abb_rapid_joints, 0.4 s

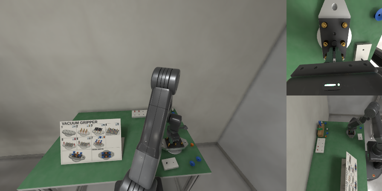R joints 30 42 103 0 34 54, 385 -267 917, 0 0 -100, -100 -10 0, 7. Torso joints 533. Base. Camera -78 -9 1601, 87 -7 -49, -8 -100 0
MoveAbsJ [30.5,42.1,103.4,0.0,34.4,53.8], vmax, fine, tool0;
g_MoveTo 7.1;
Set_torso [533.2];
Set_base [0.0,0.0,0.0];

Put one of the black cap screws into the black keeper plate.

MoveAbsJ [30.5,42.0,103.4,0.0,34.6,53.8], vmax, fine, tool0;
g_MoveTo 20.9;
Set_base [0.0,0.2,0.0];
